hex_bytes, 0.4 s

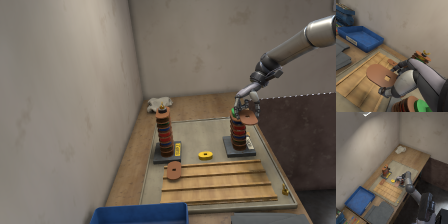R 221 405 886, -2 91 -41, -100 0 5, 32, tips 13 8 105, 13 69 105, 5 37 55, -8 35 49. Base. Camera 622, -4 38 92, 99 11 0

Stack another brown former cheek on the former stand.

51283E4DA800800800C8B800800800800800800800800800800800800800800800
